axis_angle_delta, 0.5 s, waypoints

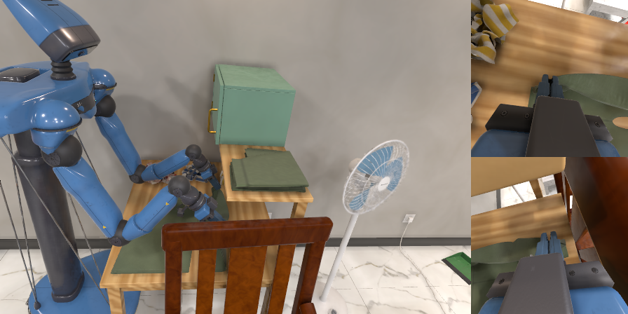R 610 -270 202, 71 -3 -71, -4 -100 0, 7. L 618 115 106, 56 1 -83, 1 -100 0, 7. Base. Camera 498 -1095 932, 14 87 -47, 99 -10 10

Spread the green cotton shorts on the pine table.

right position: -1.8 0.0 4.0; rotation: -0.04 0.67 0.75 0.2; gripper: 0.7
left position: -1.2 -0.1 2.0; rotation: -0.43 -0.90 0.01 0.1; gripper: 0.8
base: 0.0 0.1 0.0
